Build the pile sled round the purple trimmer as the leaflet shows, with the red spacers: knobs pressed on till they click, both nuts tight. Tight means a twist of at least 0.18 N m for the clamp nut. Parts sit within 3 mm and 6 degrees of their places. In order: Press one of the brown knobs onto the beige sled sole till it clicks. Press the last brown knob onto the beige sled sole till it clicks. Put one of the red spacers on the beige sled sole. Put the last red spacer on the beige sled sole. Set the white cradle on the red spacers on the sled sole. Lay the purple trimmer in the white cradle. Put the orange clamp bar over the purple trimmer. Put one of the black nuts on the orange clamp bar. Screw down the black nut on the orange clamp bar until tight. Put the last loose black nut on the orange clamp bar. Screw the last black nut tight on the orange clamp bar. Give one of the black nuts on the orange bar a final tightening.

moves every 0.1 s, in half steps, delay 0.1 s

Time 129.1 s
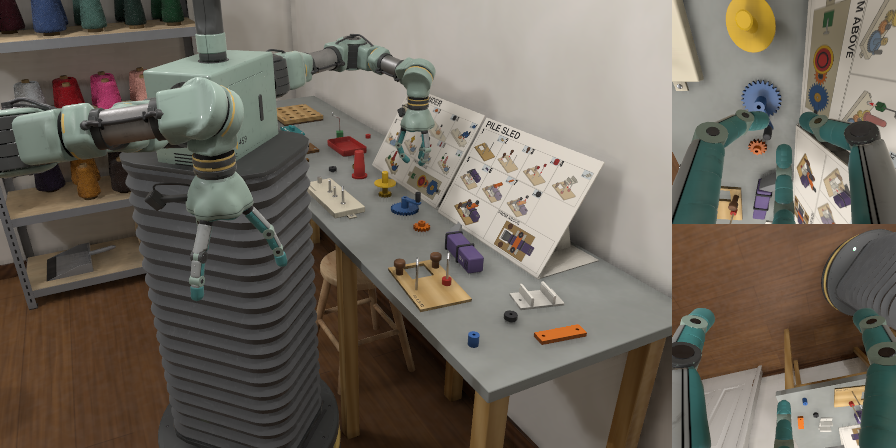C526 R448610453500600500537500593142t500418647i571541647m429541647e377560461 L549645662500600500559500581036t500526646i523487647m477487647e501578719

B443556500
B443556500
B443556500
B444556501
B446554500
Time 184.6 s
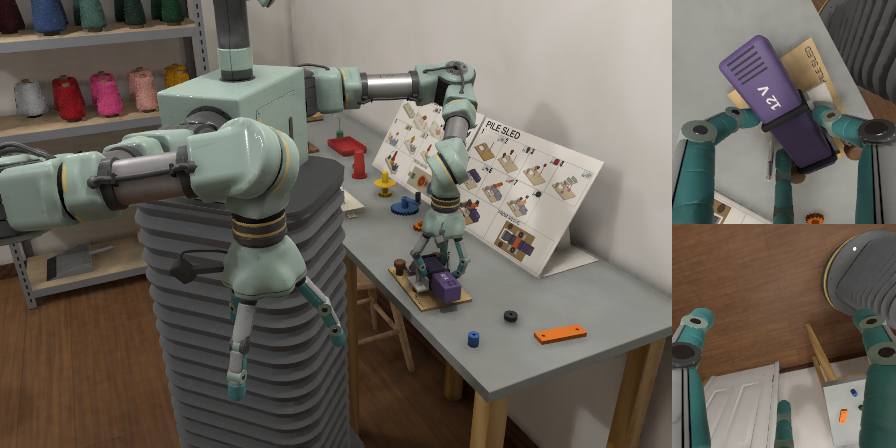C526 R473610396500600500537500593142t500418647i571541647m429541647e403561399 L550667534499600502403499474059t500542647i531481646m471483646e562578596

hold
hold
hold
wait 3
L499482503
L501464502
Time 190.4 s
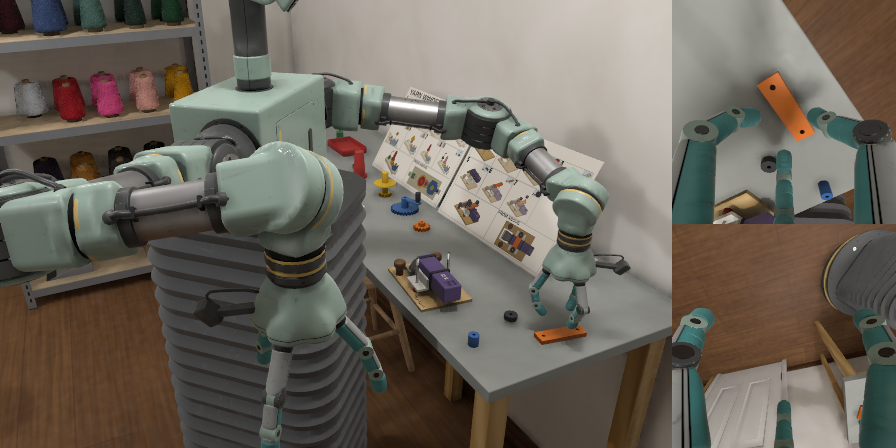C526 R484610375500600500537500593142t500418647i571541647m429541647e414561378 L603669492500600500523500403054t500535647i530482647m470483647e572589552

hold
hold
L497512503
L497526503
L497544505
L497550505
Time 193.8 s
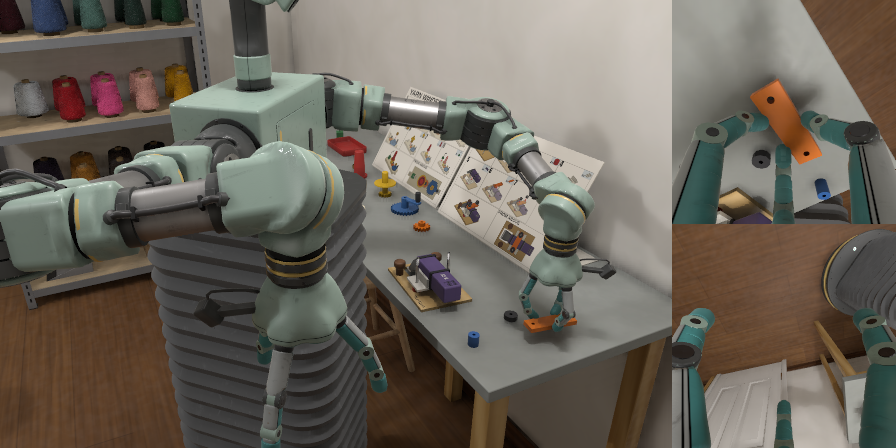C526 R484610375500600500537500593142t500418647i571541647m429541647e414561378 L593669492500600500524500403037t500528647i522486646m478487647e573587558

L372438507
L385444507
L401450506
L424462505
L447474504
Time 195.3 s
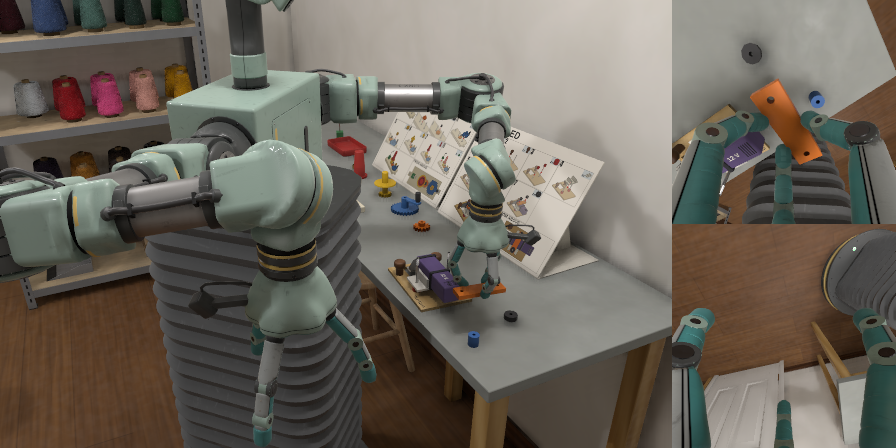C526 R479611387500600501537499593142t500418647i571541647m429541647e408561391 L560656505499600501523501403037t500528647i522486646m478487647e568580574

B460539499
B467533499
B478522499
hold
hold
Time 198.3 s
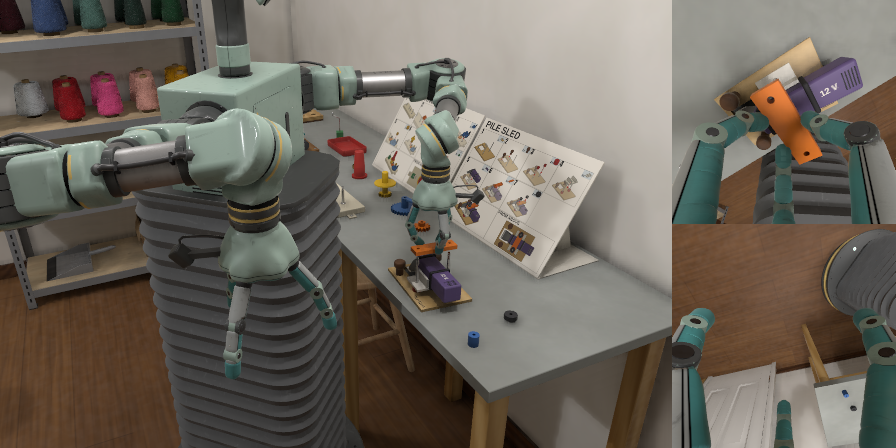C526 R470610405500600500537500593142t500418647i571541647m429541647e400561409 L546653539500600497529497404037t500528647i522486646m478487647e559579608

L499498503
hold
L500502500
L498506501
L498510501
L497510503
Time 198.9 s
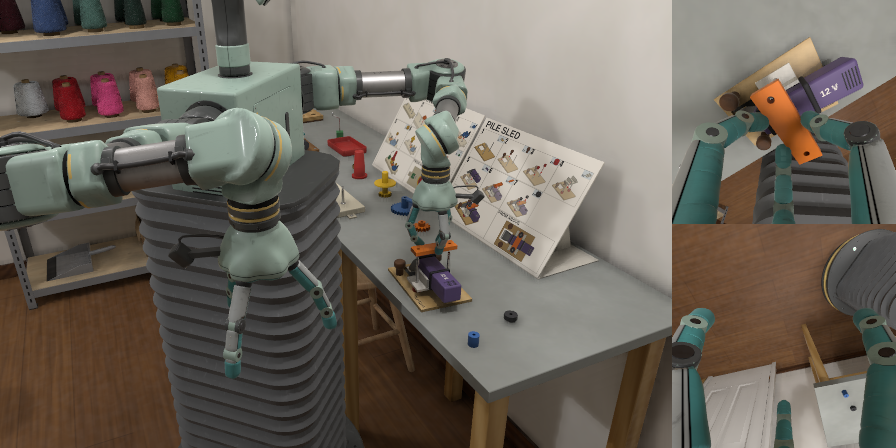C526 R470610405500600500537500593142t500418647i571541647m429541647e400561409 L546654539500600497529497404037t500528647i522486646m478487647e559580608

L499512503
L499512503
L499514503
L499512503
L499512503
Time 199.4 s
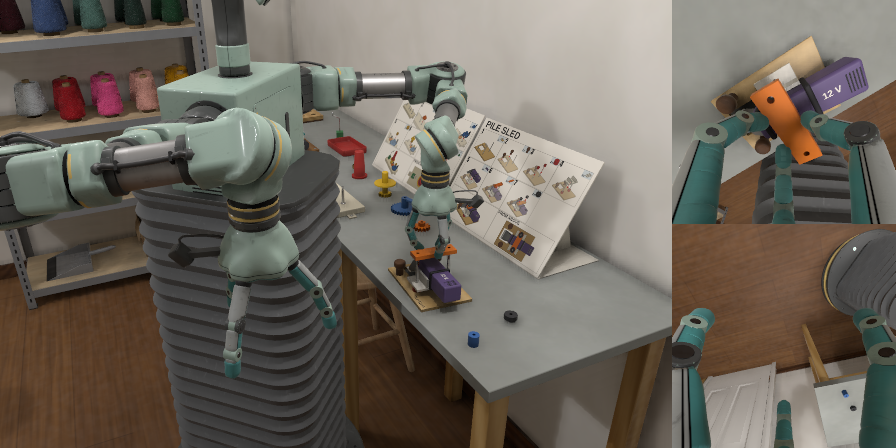C526 R470610405500600500537500593142t500418647i571541647m429541647e400561409 L546657539500600497529497404037t500528647i522486646m478487647e559582608

L499512503
L499510503
hold
hold
hold
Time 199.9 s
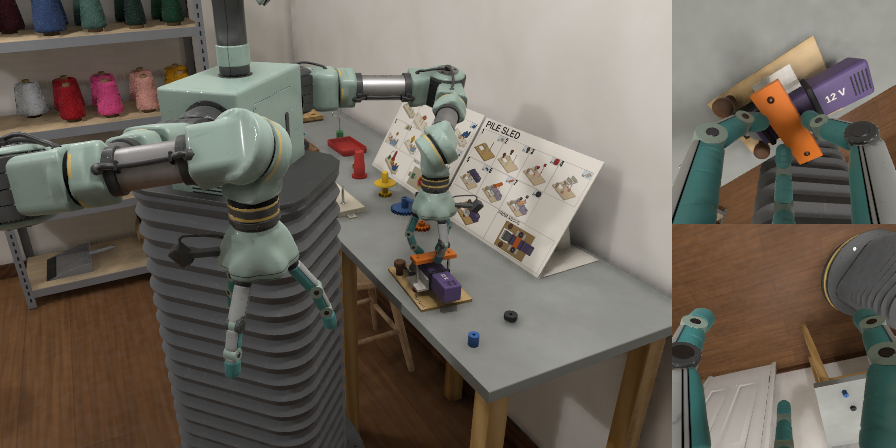C526 R470610405500600500537500593142t500418647i571541647m429541647e400561409 L546659539500600497529497404037t500528647i522486646m478487647e559583607

hold
L499504503
L499512503
L499516503
L499516503
L499510503
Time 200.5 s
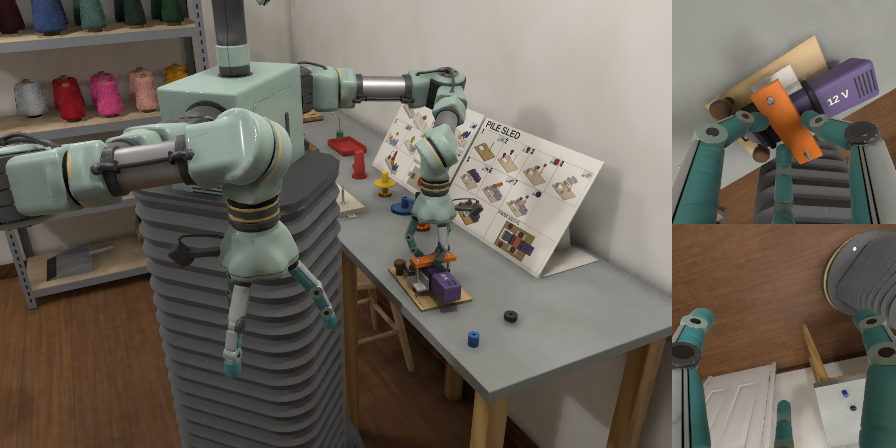C526 R470610405500600500537500593142t500418647i571541647m429541647e400561409 L546661539500600497529497404037t500528647i522486646m478487647e559584607

L499504503500500500500t500493498i499504499m502504499
Lt500498500i500502500m501502500
Lt500501500i501500500m499500500
Lt500502500i502499500m498499500
Lt500503499i503498500m497498500
Lt500503499i504498500m496498500
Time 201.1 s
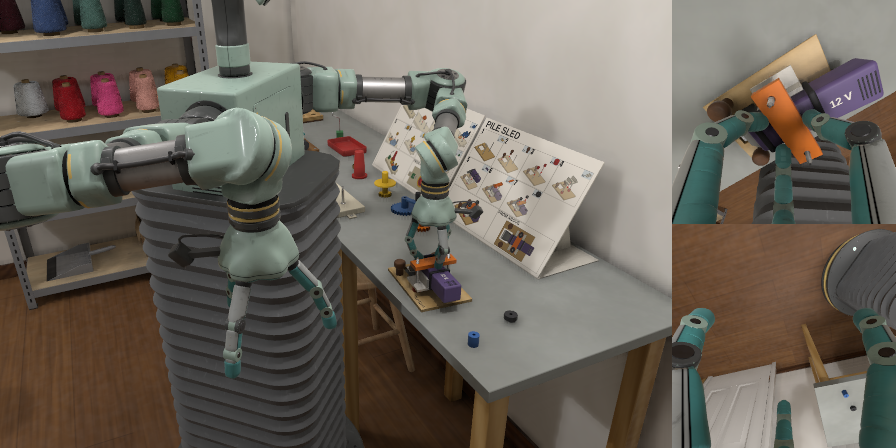C526 R470610405500600500537500593142t500418647i571541647m429541647e400561409 L546662539500600498529498404040t500531648i523486646m477486647e559585607

hold
Lt500500499
Lt500499500
Lt500498500i501500500
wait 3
L498478501500496500500
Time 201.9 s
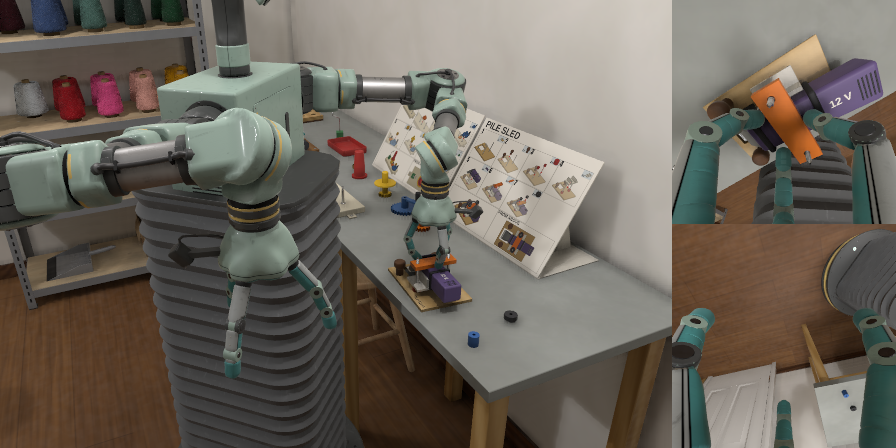C526 R470610405500600500537500593142t500418647i571541647m429541647e400561409 L546662539500600498529498404046t500531647i527484647m474484647e559585607

L497454497500488500500
L496426487500464500500
L495410476501438502500t500499500i500501500m501501500
L493402464503412501500t500496499i495503499m505504499
L493402458503398501500t500498500i498501500m501501500
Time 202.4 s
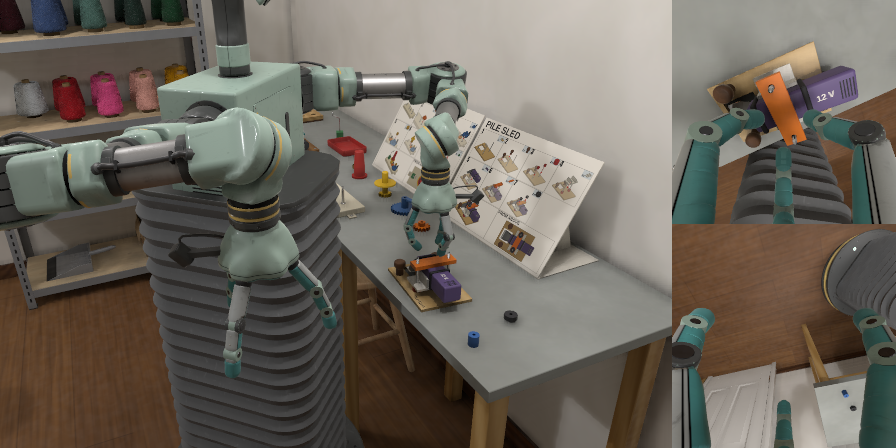C526 R470610405500600500537500593142t500418647i571541647m429541647e400561409 L545650535500600498553498415044t500530647i526485647m475485647e560579605

L492402454503392501500t500496499i496503499m504503499
L492404454501392502500t500501500i501500500m499499500
L494410456501394502500
L497420457501398502500
L508440458501408502500
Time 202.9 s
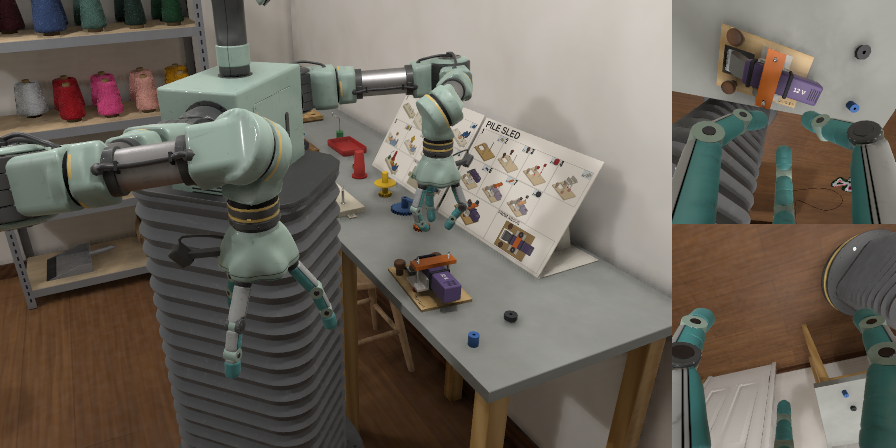C526 R470610405500600500537500593142t500418647i571541647m429541647e400561409 L544632526500600499596500471041t500529646i525486646m475486646e560573595

L520466458500422500500
L539500458500438500500
L555530460502454499500
L572564463500472500500
L583588464
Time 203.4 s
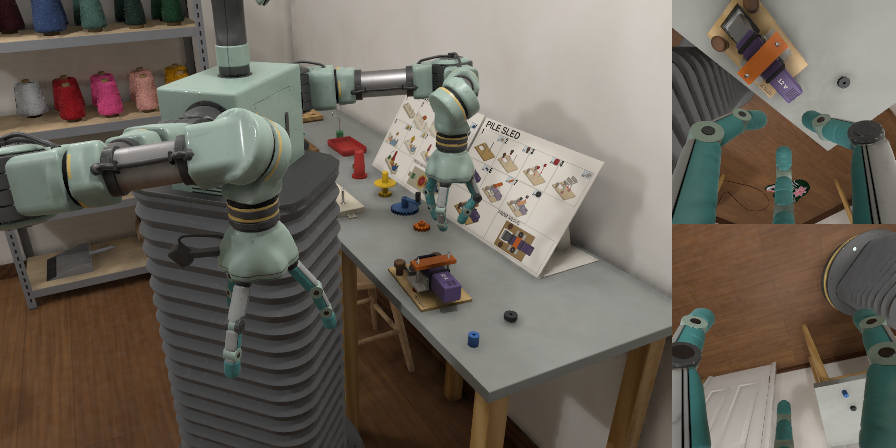C526 R470610405500600500537500593142t500418647i571541647m429541647e400560409 L552632517500600500599500513042t500529646i525486646m475485646e560575587

L592604465499494498500
L594612464499498498500
L596616466
L596614466
L589606470
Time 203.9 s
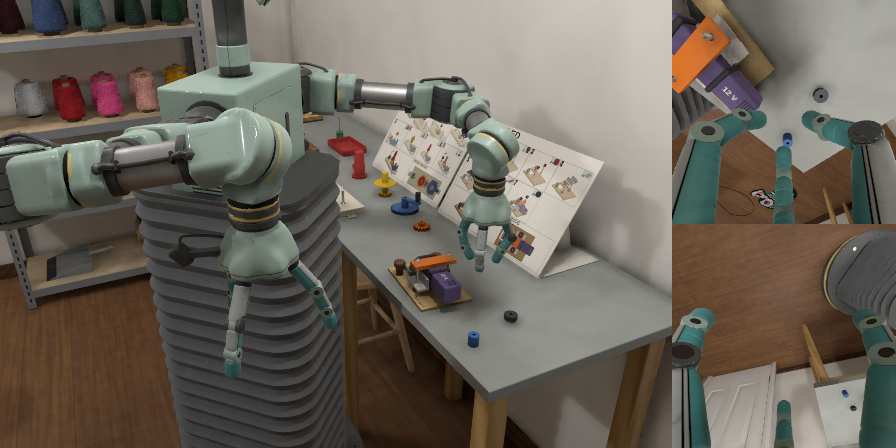C526 R470610405500600500537500593142t500418647i571541647m429541647e400561409 L570653510499600501599500516042t500529646i525486646m475485646e559587579

L580592473
L559570480
L540548487
L521526493
hold
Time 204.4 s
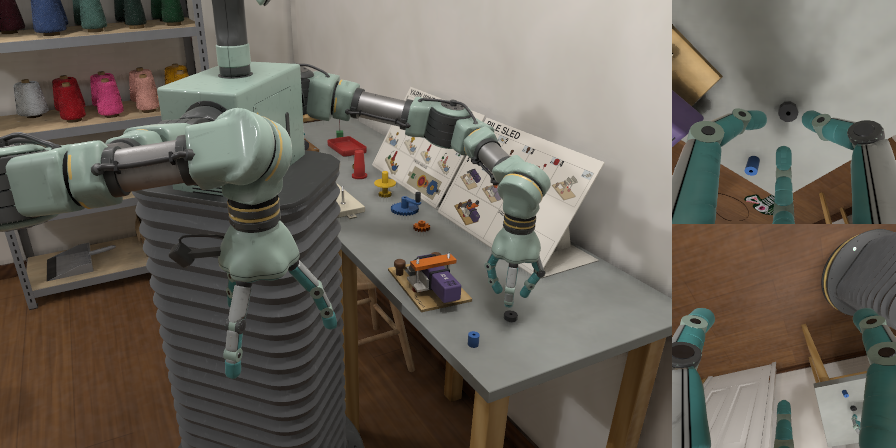C526 R470610405500600500537500593142t500418647i571541647m429541647e400561409 L582667505500600501599500516042t500529646i525486646m475485646e556595570

hold
hold
hold
L499512503
L499528503
L497546503
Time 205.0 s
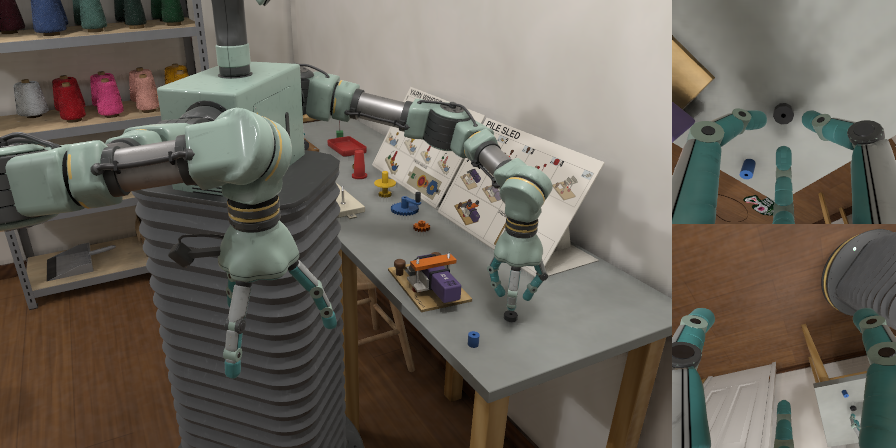C526 R470610405500600500537500593142t500418647i571541647m429541647e400561409 L583669505500600500599500516042t500529646i525486646m475485646e555597569

L497554503
L499546503
L499534503
L499518503
hold
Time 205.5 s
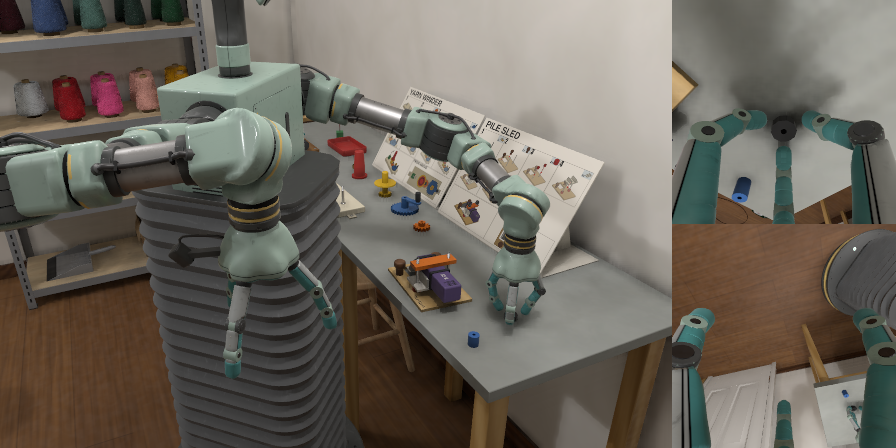C526 R470610405500600500537500593142t500418647i571541647m429541647e400561409 L583678505500600500599500516042t500529646i525486646m475485646e553602567

hold
hold
Lt500497500i497501500m503502500
Lt500489500i490505500m510506500
Lt500489500
Lt500498499i498502499m503502499
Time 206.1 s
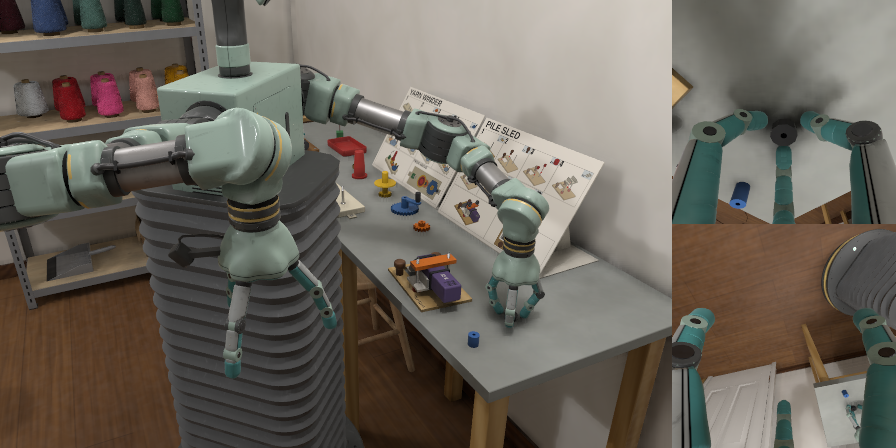C526 R470610405500600500537500593142t500418647i571541647m429541647e400561409 L583679505500600500599500516030t500523646i520488646m480488647e553602568

Lt500493497i491506496m510506495
Lt500487494i484510491m517510491
Lt500483493i479512488m521512488
Li480511489
hold
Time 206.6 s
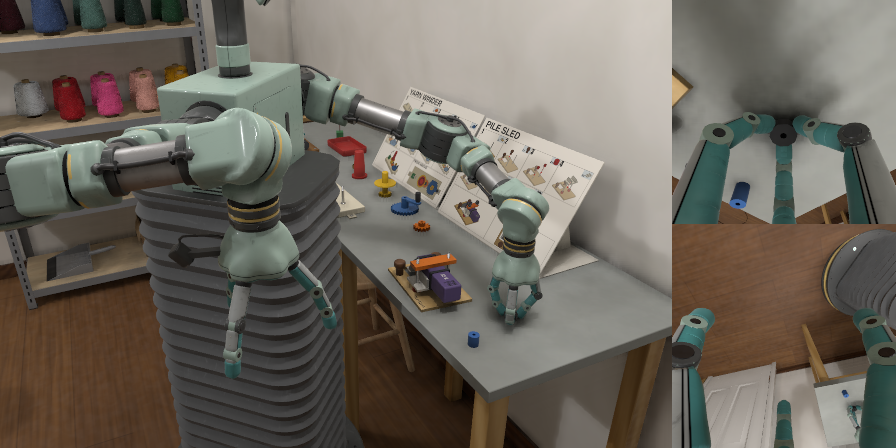C526 R470610405500600500537500593142t500418647i571541647m429541647e400561409 L583679505500600500599500516021t500519645i517491645m485491645e553602568

hold
L495476506500498500500
L489456512500490500500m519510489
L473432534500466500500
L453422559500438500500
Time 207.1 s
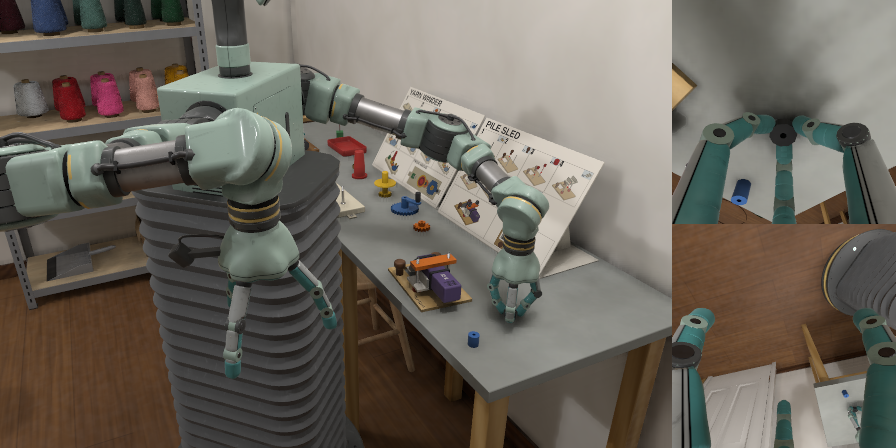C526 R470610405500600500537500593142t500418647i571541647m429541647e400561409 L582675506500600500598499518021t500519645i516491645m484491645e555600570

L438418582501414502500
L425420597501400502500
L422422600501394502500
L421424602501392502500
L420426600501392502500
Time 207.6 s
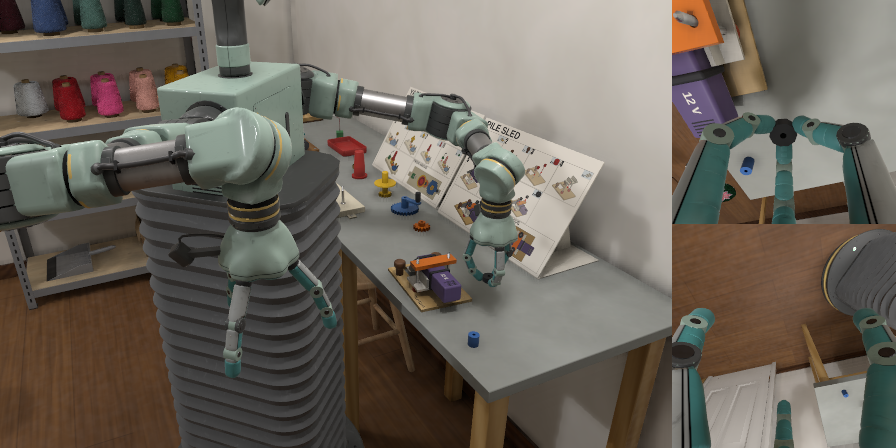C526 R470610405500600500537500593142t500418647i571541647m429541647e400561409 L570660521500600500572500570021t500518645i516491645m485491645e559595593

L424432597501394502500
L434454584501408502500
L448478567503428501500
L468504544503454501500
L482516524
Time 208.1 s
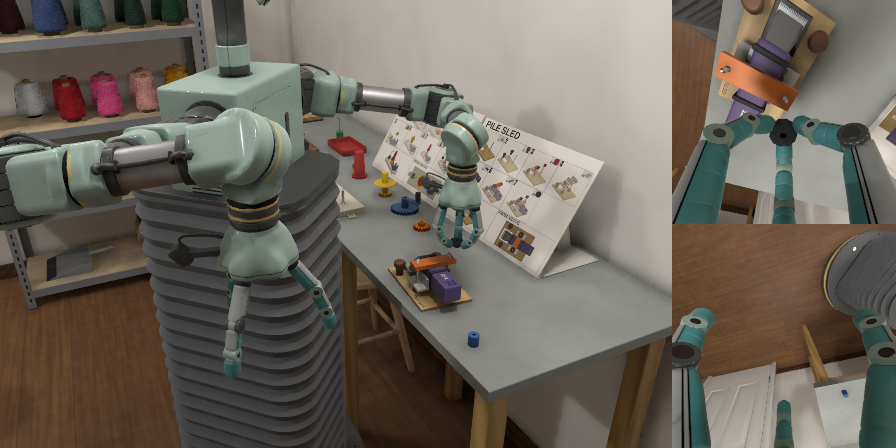C526 R470610405500600500537500593142t500418647i571541647m429541647e400561409 L557651538500600500517500599021t500518645i516491645m485491645e558595608

L493516511
L497510503501498502500
hold
L499500503
hold
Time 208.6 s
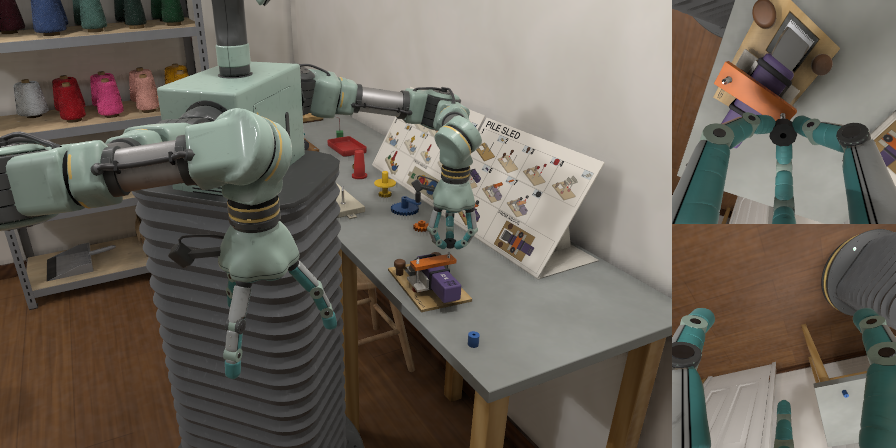C526 R470610405500600500537500593142t500418647i571541647m429541647e400561409 L556653539499600501510499599021t500518645i516491645m485491645e557597609

Lm520509489
hold
L499498503
L499502503
L497504503
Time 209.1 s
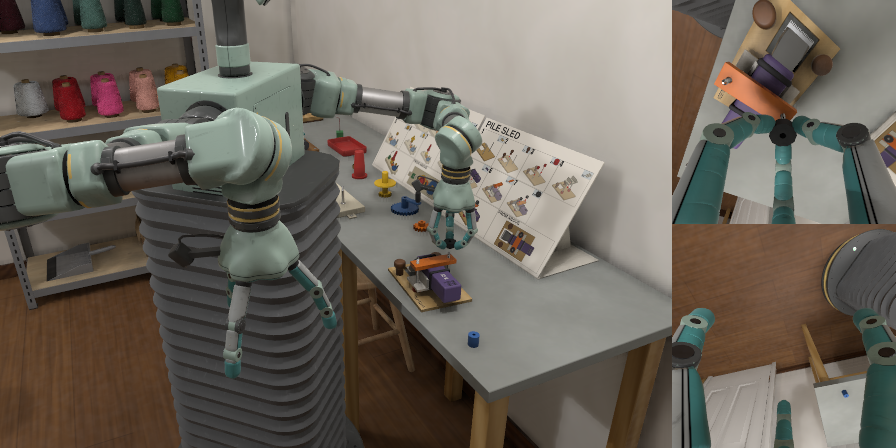C526 R470610405500600500537500593142t500418647i571541647m429541647e400561409 L556653539499600501511499599021t500518645i517491645m485491645e557597609

L497508503
L497510503497500499500
L499510503
L499512503
L499510503
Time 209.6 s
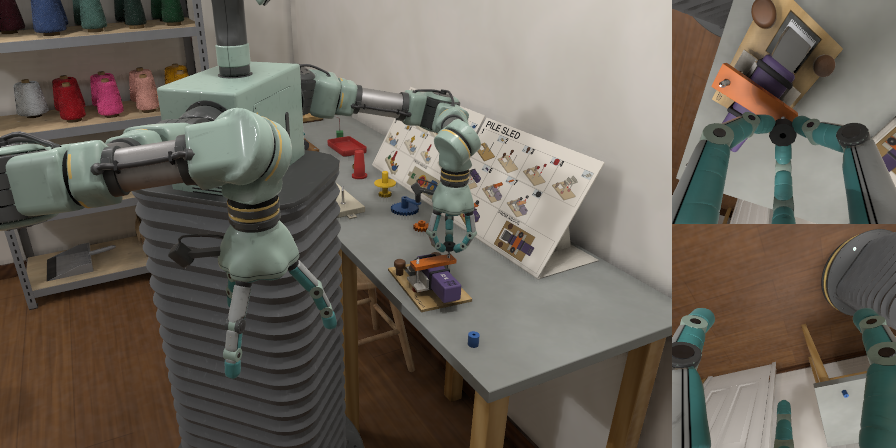C526 R470610405500600500537500593142t500418647i571541647m429541647e400561409 L556656539499600500511500599021t500518645i517491645m485491645e557599610

L499512503i479511488m519510489
L499512503
L499512503
L499512503
L499510503
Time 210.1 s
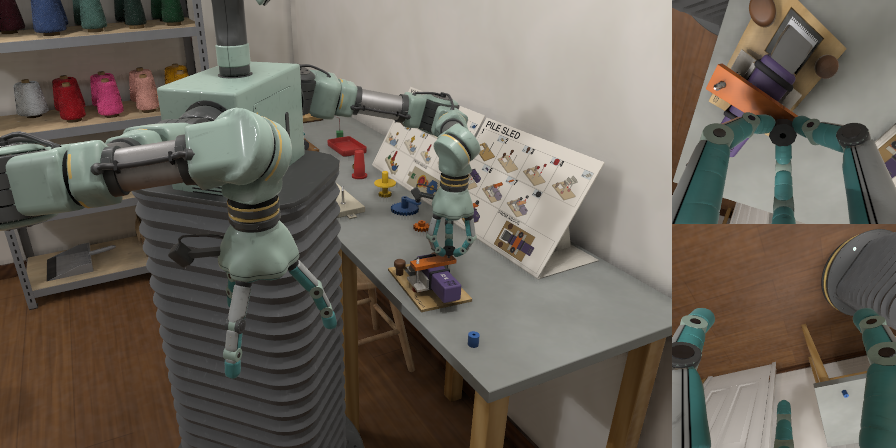C526 R470610405500600500537500593142t500418647i571541647m429541647e400561409 L556658540499600500511500599021t500518645i517491645m485491645e556601610

L499508503
hold
L499498503
hold
hold
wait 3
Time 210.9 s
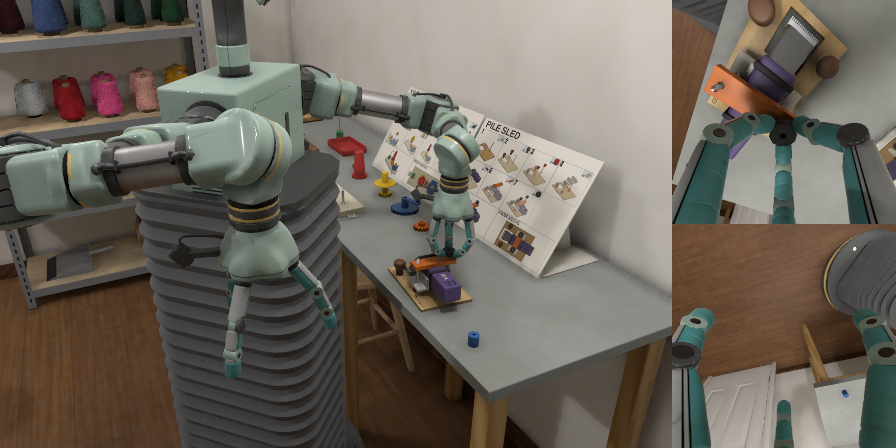C526 R470610405500600500537500593142t500418647i571541647m429541647e400561409 L555659540499600500511500599021t500518645i517491645m485491645e556601610

L498498501500550500500
L498498501500600500500
L498498501500644500500
L498498501500660500500
L498498501500664500500i480511488m520507489
L496498501500664500500
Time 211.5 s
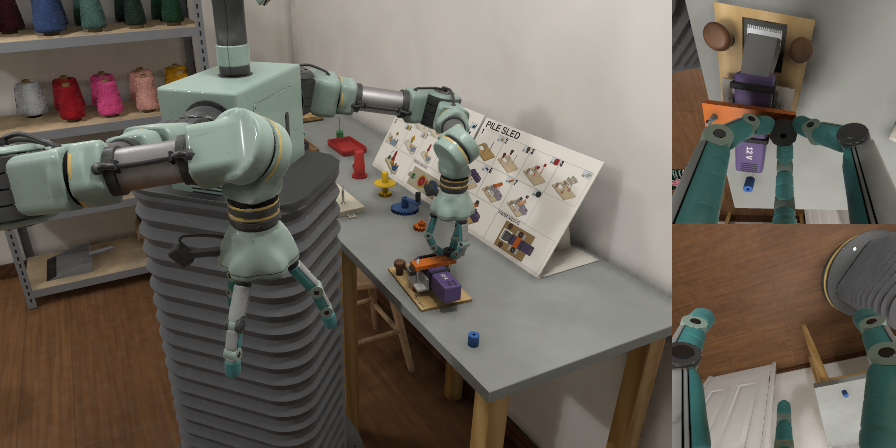C526 R470610405500600500537500593142t500418647i571541647m429541647e400561409 L555659539500600501573499568021t500518645i516490645m484492645e558594609

L496498501500664500500
L496498501500666500500
L497498503500666500500
L497498503500666500500
L495500504500666500500
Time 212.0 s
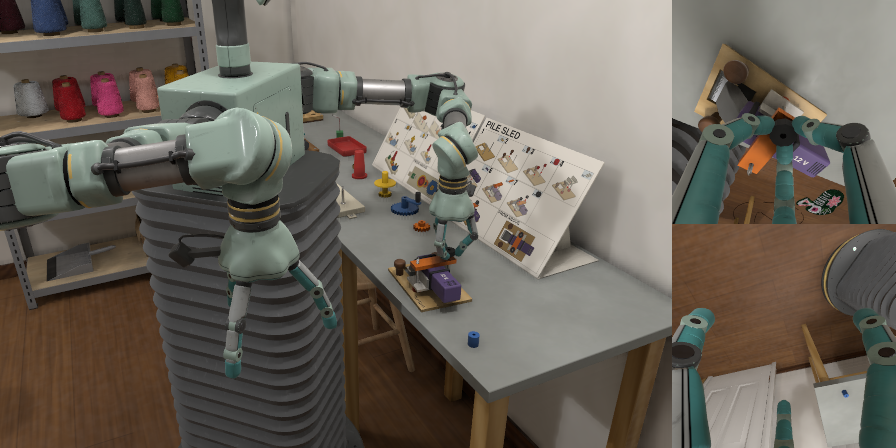C526 R470610405500600500537500593142t500418647i571541647m429541647e400561409 L555659539501600501593499464021t500518645i516490645m484492645e559585608

L495500504500666500500i481513488m521506489
L495498506500666500500
L497498505500666500500
L497498505500666500500
L497500505500666500500
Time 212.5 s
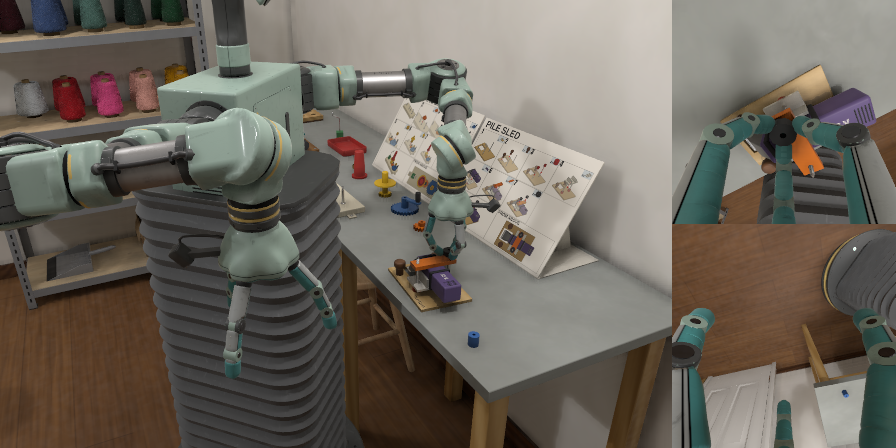C526 R470610405500600500537500593142t500418647i571541647m429541647e400561409 L555659539501600500508500400021t500518645i517490645m485491645e560577606

L500498506500666500500
L500500506500666500500
L499500504500664500500
L501500504500664500500
L501500504500666500500
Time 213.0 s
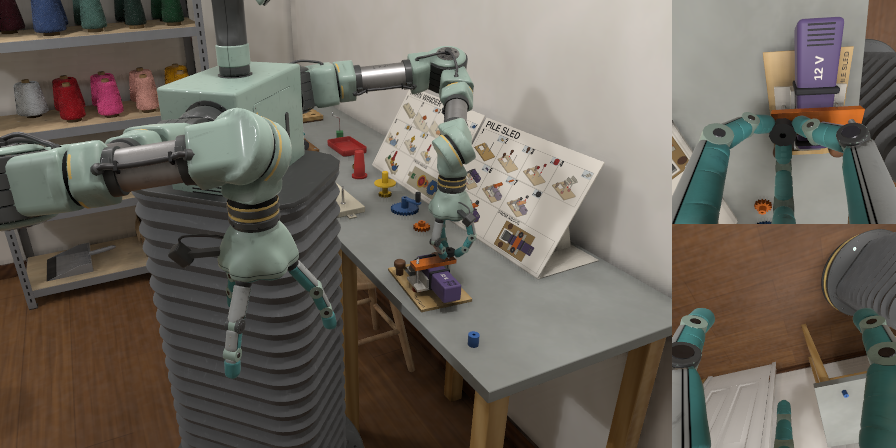C526 R470610405500600500537500593142t500418647i571541647m429541647e400561409 L555659540500600499414500448021t500518645i517490645m485491645e559570604

L501498504500666500500
L501498502500666500500
L501498502500658500500
L501500502500616500500
L501498502500568500500
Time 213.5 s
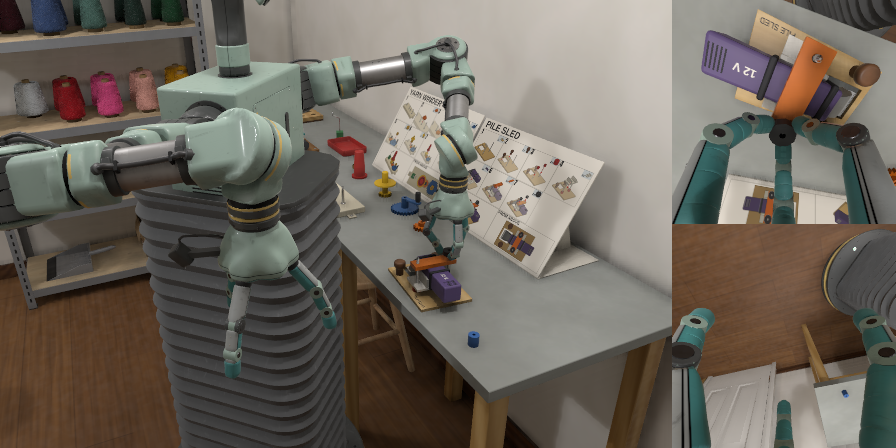C526 R470610405500600500537500593142t500418647i571541647m429541647e400561409 L555659540499600499415499553021t500518645i517490645m485491645e559564601

hold
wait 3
Lt500493497i489506495m510503496
Lt500499500i499500500m501500500
Lt500501500i501499500m499499500
L499500503t500503500i502499500m498499500
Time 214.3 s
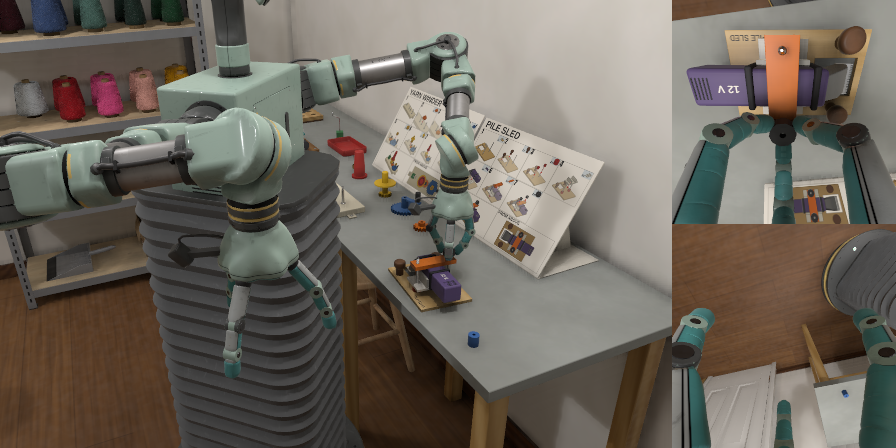C526 R470610405500600500537500593142t500418647i571541647m429541647e400561409 L555659540499600500427499568024t500520646i518489646m483490646e559564601

Lt500503500i503499500m497498500
Lt500503500i503499500
Li502499500m497498500
Lt500503500i502499500m497498500
Lm497499500
Lt500502501i501499501
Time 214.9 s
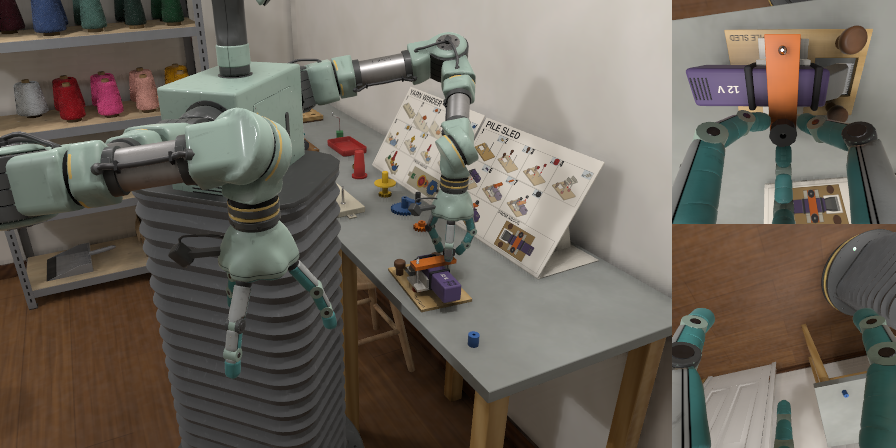C526 R470610405500600500537500593142t500418647i571541647m429541647e400561409 L555659540499600500427499568033t500525646i522488646m479487646e559564601

L499498503500474500500t500502501m498499501
L499498503500428500500
L499496503502380499500e502516508
L499496503502352499500
L499496503502340499500
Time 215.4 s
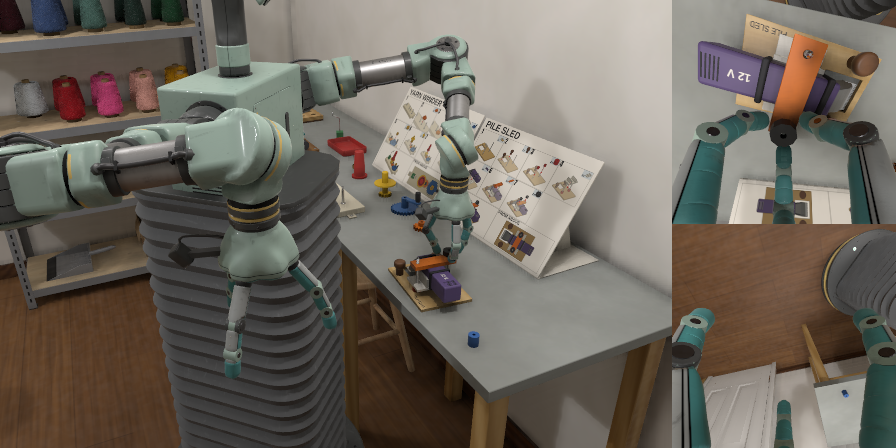C526 R470610405500600500537500593142t500418647i571541647m429541647e400561409 L555659540499600500404499526036t500526647i522487647m477487647e559566602

L498496501500338500500i501500500
L499498503500336500500
L499496503500336500500
L499498503502336499500
L499496503502336499500
